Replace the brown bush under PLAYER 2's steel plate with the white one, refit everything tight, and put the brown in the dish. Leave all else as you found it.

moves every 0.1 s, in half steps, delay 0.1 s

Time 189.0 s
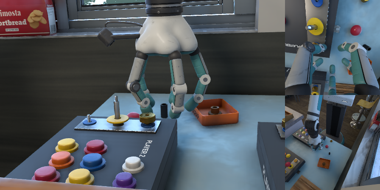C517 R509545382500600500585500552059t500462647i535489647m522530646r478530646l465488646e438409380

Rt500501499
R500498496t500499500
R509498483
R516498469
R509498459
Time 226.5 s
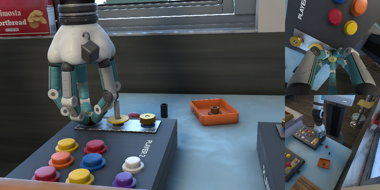C517 R476546377500600500422499563019t500483643i516495643m512513644r490515644l484494644e426394377

R498496498500544500500m481483484r512478484l523506485
R498496498500544500500
R498496498500538500500i479512485m479484484r510477484l524502485
R500496498500528500500i481514485m479485483r508476484l524501484
R500496498500516500500i482516485m479486484l525499484
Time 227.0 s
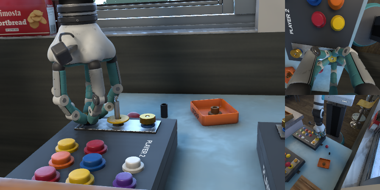C517 R476546377500600500450500587019t500483643i514490643m513511644r494516643l483498643e426394377

Ri482517485m478486484r506475484l525498484
hold
Ri482518485m478486484r505474484l526497484
Rt500510494i484510489m486487489r508482488l520498489
Rt500504498i495505497m494496497r502493497l507500497
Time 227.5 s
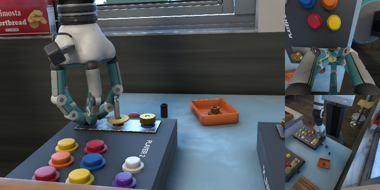C517 R475546377500600500456500590018t500483643i514491643m512512644r493516644l483497643e426394377

Rt500499500i500499500m501500500r501500500l500501500
Rr500501500l499500500
Ri500500499m499501499r499500499
Rt500499499i501501499m499501499r499500499l500499499
Rt500498499i502500499m499502499r498500499l499499499
Rt500498500l498499500
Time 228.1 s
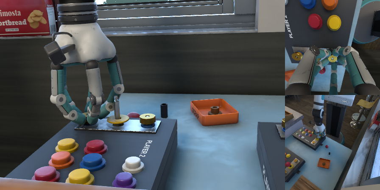C517 R476546377500600500457500590025t500480643i517490643m515514644r492519644l481497644e426394377

R498496498t500500501i501500500l499499500
R498486498r499500500
R498472498
R498454500l499500500
R498444502t500497501i504501502m501504502r497502502l497498502
R511448517t500495502i506501503m501505502r495502502l496497502
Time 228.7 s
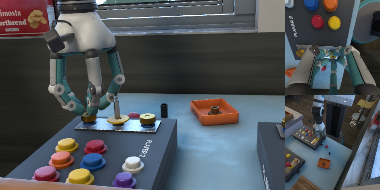C517 R476541377500600500457500590025t500480644i518490643m514515644r491519644l480496644e423391377

R531462534500498500500t500495502i506501503m501505502r495502502l496496502
R553480558500496500500t500496501i505501501r496502501
R568492575500496500500i503500501m501502501l498498501
R573500583500496500500i502500501r498501501
R573506583502494500500t500499501
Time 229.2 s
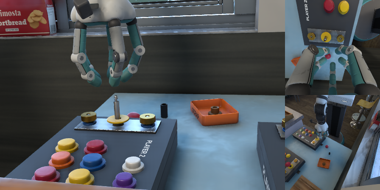C517 R486532388500600499455501589036t500474646i525492646m515521646r485522646l475492646e422390383

R573512583502494500500m500501500
R571520581502494500500
R562534569
R548546554502496498500
R529542532
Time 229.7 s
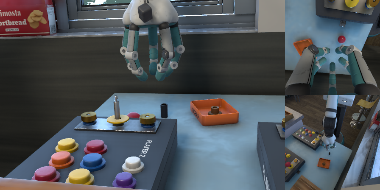C517 R505537410499600500451500587038t500473647i526491647m516522646r484522647l475492646e433405394

R511530513
R502516500500500498500
hold
R498498498
hold
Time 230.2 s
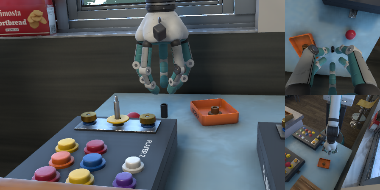C517 R510545415500600500449500586038t500473647i526491647m516522646r484522647l475492646e437412397

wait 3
R498508498
R498520498
R498538498
R498548498
R498544498
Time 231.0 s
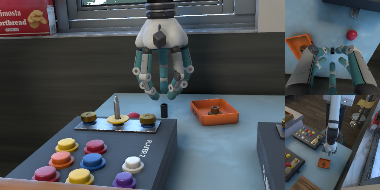C517 R510548415500600500449500586038t500473647i526491647m516522646r484522647l475492646e439415397

R498528498
R498512498
hold
hold
Rt500502500i498501500m499499500r501498500l501500500
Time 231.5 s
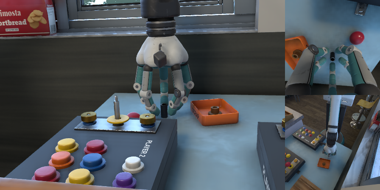C517 R509557415500600500449500586038t500473647i526491647m516522646r484522647l475492646e441420398

Rt500506500i495502500m497496500r503496500l504501500
Ri495502500r503496500
Rt500506500i495502500m497496500r503496500l504501500
Rt500506500i494502500m497496500r503496500l504501500
Rt500506500i494502500m497496500r503496500l504502500
Rt500506500i494502500m497496500r503495500l504502500
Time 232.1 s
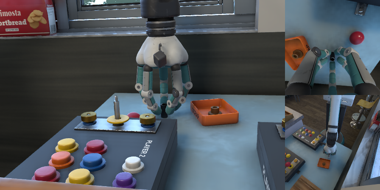C517 R509557415500600500449500586025t500481647i520494647m512517647r487517647l479493646e441420398

Rt500506499i494502499m497496500r504495499l505502500
Rt500506499i494502499m497496500r504495499l505501500
Rt500505500i494502500m497496500r504496500l505501500
Rt500500499i499500500m500499500r501500500l505501500
Rt500499499i500500499r500500499l505502500
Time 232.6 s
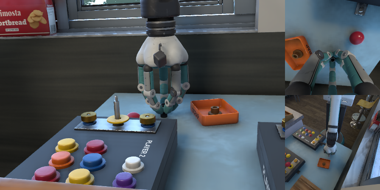C517 R509557415500600500449500586012t500488647i512496648m509513648r491512648l486495647e441420398

hold
Rt500506498i492503497m495494497r505494497l504502497
R498496498t500508497i489503495m494492495r506492496l506502495
R498488498t500506498i491503496m495493496l505502496
R498474498i492502496
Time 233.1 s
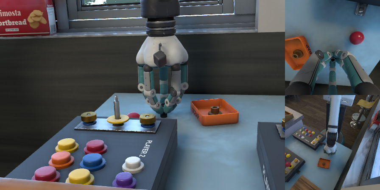C517 R509556415500600500449500586011t500489647i512496647m509512647r491512647l488496647e441420398

R498448494l506502497
R495426488500498500500
R486414475
R477410462500498500500t500506497i491502496m495494496
R467420442i491502495
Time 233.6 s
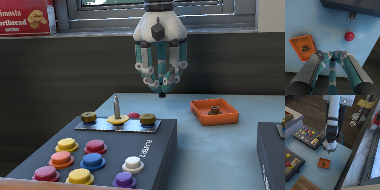C517 R508542412500600500449500586011t500489647i512496648m509512647r491512647l488496647e436409395

R460434427500498502500m495493496r506492495
R455452417500496502500t500507497i490503495m494493496l507502496
R453466411500496500500t500507496m494492495r507491494
R451480408500496500500i490503494
R451490408
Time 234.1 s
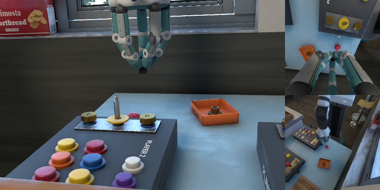C517 R499527396500600500447500585010t500489647i511497648m508512647r491511647l488496647e425393385

R455502417500498502500
R465512433
R477520458498498500500
R488522481
Rl506504496
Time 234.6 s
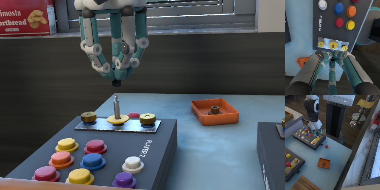C517 R488528374500600500445500583010t500489647i511497647m508512647r491511647l488496647e421389376

R498502498
hold
hold
hold
Rt499507496i489502494r508491494l506503497
hold
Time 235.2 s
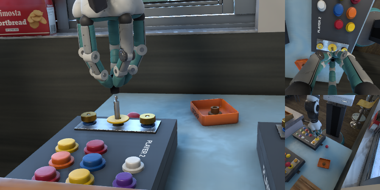C517 R488530374500600500445500583010t500489647i511497647m508512647r491511647l488496646e421390376

hold
R500504498
R500510496
R498514496
R498516498
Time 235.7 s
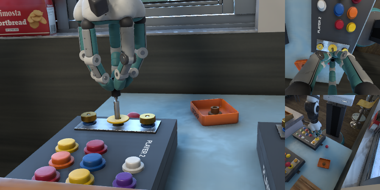C517 R488532373500600500445500583010t500489647i511496647m508512647r491511647l488496647e422390376

R498516498
R498518498
R498522498
R498528500
R498528500
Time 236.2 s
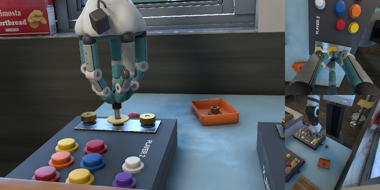C517 R488537373500600500445500583010t500489647i511496647m508512647r491511647l488496647e425393376

R498522498
R498512498
Rt499507497i490502495m495493496
hold
hold
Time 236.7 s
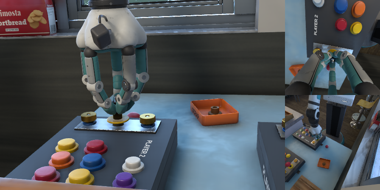C517 R488541374500600500445500583010t500489647i511496647m508511647r491511647l488496647e428396376

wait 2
Rt499504498i495501497m497497498r504495497l503502498
Rt500499500i499500500m500499500r500499500l501500500
Ri501500500m500501500r500501500l499500500
Rm500501500r500501500l499500500
Rt500499500i501500500m501501500r500501500l499500500
Ri501499500r499501500l499500500
Rt500495499i505498499m503504499r497504499l495499499
Rt500491499i508497499m504506499r495506499l492498499
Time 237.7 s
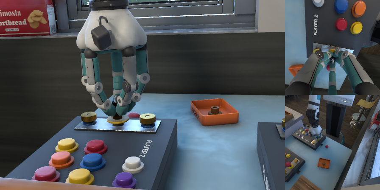C517 R488541374500600500445500583014t500487647i513496648m510513648r490513648l486495647e428396376

Rt500489499i510497499m505508499r495508499l490497500
Rt500489500i510497500m506509500r494509500l489496501
Rt500491500i510497500m506508500r495508500l490496500
Rm504505500r497505500l494498500
Rt500497500m501502500r499502500
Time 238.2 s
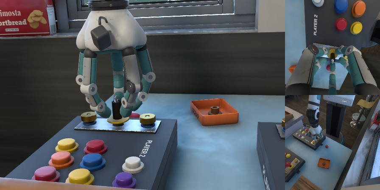C517 R488542374500600500445500583040t500472646i525492646m517523646r483523646l473491646e428396376

Ri501499500
R498492498
R498484498
R498468498
R498454500
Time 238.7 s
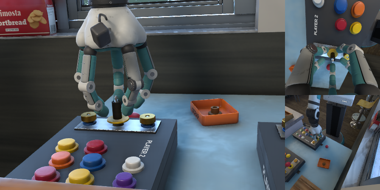C517 R488540373500600500445500583045t500470646i529490646m518525646r482525646l471491646e427395376

R499452510500498500500
R502462528500494500500
R510476553500492500500
R514492577502490500500
R515510589502490500500
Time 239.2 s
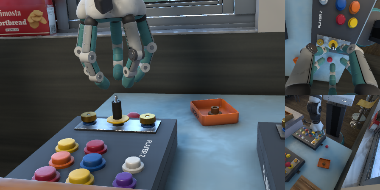C517 R489530380500600500442501581045t500469646i529490646m518525646r482525646l471491646e422390379

R515526591500488500500
R512542577500490500500
R508554554502492500500
R504550528502494500500
R501536510
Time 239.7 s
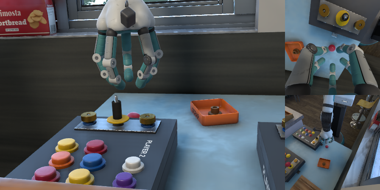C517 R493537400500600500435500576045t500469646i529490646m518525646r482525646l471491646e428398389

R498520502
R498508498
hold
hold
hold
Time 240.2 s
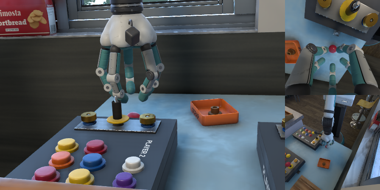C517 R493545402500600500433500575045t500469646i529490646m518525646r482525646l471491646e431402391

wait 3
R498510498
R498526498
R498546498
R498558500
R498550500
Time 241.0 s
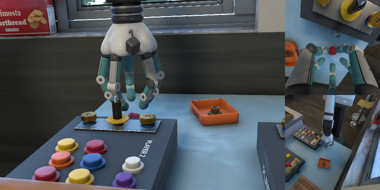C517 R493548402500600500433500575045t500469646i529490646m518525646r482525646l471491646e434405391

R498534498
R498514498
hold
R498498498
hold
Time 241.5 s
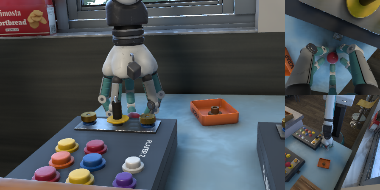C517 R493558402500600500433500575045t500469646i529490646m518525646r482525646l471491646e437411392

Rt500501500i499501500m500499500r501499500l501500500
Rt500505500i496502500m498496500r502496500l504501500
hold
Rt500505500i496501500m497496500r503496500l504501500
Rt500505500i495501500m497496500r503496500l504502500
Rt500504500m497496500r503496500l504502500
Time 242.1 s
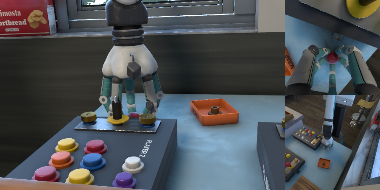C517 R493558402500600500433500575035t500475646i525492646m515521646r485521647l475492646e437411392

Rt500505500i495501500m497496500r503496500l504502500
Rt500499500i495502500m499500500r501500500l505501500
Rt500499500i500501500l505501500
Rt500504498i496501498m497496498r503496498l503501498
Rt500508497i491503495m494491495r507491495l508502495
Rt500511495i485504492m491487492r509487492l513504492
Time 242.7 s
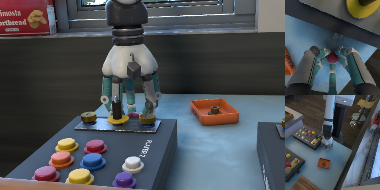C517 R493558402500600500433500575030t500478647i522493647m514519647r486519647l479493647e437411392

R498496498i485505492m491487492
R498486498t500510495m491488493r509488493l512504494
R498474498
R498454496500496500500
R498436494500494500500
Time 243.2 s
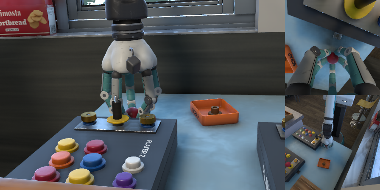C517 R493555402500600500433500574028t500479646i521493646m513518646r487518646l480494646e436409392

R497416484500490500500
R494406472500486500500
R490410453500482500500
R487422435500478500500
R483446417500474502500
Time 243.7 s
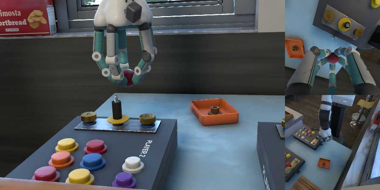C517 R492535397501600500426500567028t500479646i521493646m513518646r487518646l480494646e426395387

R481468407500474502500
R481492415500476500500
R487508435498480500500
R491520461498488500500
R497520482500494500500
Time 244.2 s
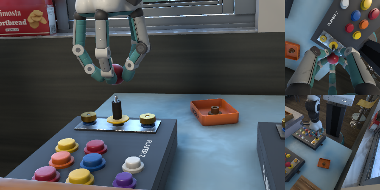C517 R488529375500600500412500548028t500479646i521493646m513518646r487518646l480494646e421389377

R498512496
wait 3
R498498498t500510495i486504493m490489493r510489493
hold
hold
R498506498
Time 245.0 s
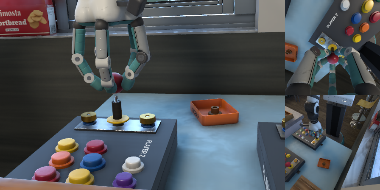C517 R488532374500600500412500547028t500479646i521493646m513518646r487518646l480494646e422391376

R500512498
R500514498
R500512498500504500500l511503495
R498508498500520500500
R498502498500542498500
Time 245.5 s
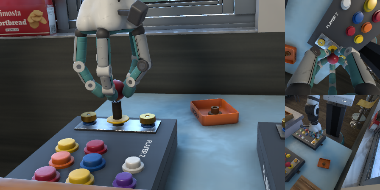C517 R488535374500600500413500549028t500479646i521494646m513518646r487518646l480494646e424392376

R498502498500566500500
R498502498500582500500
R498504498500590500500
R496502500500592500500
R498502500500592500500
